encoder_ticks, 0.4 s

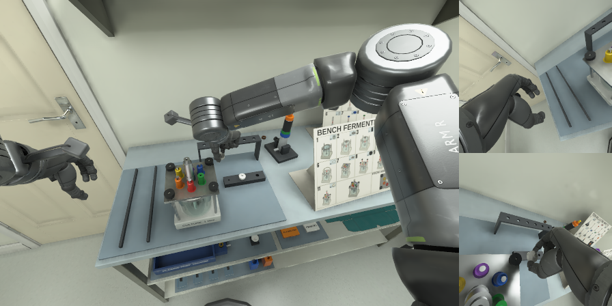R joints 116 19 -116 104 -107 82 -65, 499 -83 1010, 0 0 -100, 86 -50 0, 11, tips 15 28 124, 15 64 125, 7 45 62, -10 42 56, -22 42 51. L joints 132 65 -122 131 70 -70 74, 415 254 1055, 0 0 -100, -100 -8 0, 40, tips 15 -19 124, 24 -74 126, 6 -74 125, -10 -40 66, -21 -39 59. Torso joints 308. Base. Head -13 41. Camera 89 -17 1404, 71 -16 -68, -22 -98 1
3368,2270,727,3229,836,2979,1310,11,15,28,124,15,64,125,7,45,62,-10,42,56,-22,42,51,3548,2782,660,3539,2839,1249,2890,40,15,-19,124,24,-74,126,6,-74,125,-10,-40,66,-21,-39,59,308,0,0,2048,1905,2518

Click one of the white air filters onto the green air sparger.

3409,2191,796,3278,918,3061,1398,0,16,42,120,17,52,121,7,44,63,-10,42,56,-21,42,51,3549,2782,660,3539,2840,1248,2890,40,15,-19,124,24,-74,126,6,-74,125,-10,-40,66,-21,-39,59,308,0,0,2048,1906,2518
